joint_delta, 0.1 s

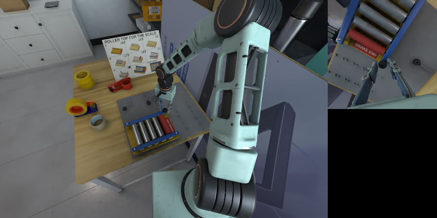R joints 15 43 34 111 -38 37 -112, 476 98 84, 0 0 -100, 42 91 0, 35. Torso joints 327. Camera -7 131 735, 59 -3 -80, -6 -100 0

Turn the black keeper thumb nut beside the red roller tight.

R520507522501482505426488
